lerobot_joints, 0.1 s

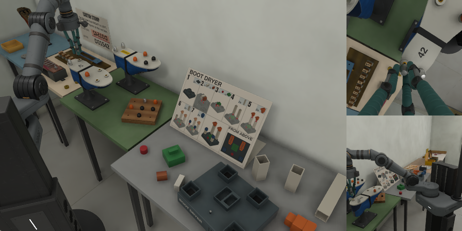R joints 43 -22 45 43 -37 112 -163, 607 -266 281, -1 0 -100, -96 -27 1, 22. Torso joints 810. Base. Camera -900 -469 992, 75 -16 -65, -24 -97 -4
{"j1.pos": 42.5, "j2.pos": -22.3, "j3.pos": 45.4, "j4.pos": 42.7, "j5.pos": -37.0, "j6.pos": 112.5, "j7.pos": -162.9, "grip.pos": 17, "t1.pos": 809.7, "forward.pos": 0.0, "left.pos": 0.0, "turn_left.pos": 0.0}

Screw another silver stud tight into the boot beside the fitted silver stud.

{"j1.pos": 44.9, "j2.pos": -25.4, "j3.pos": 45.3, "j4.pos": 46.2, "j5.pos": -34.6, "j6.pos": 107.7, "j7.pos": -165.1, "grip.pos": 14, "t1.pos": 809.7, "forward.pos": -0.1, "left.pos": 0.0, "turn_left.pos": 0.0}
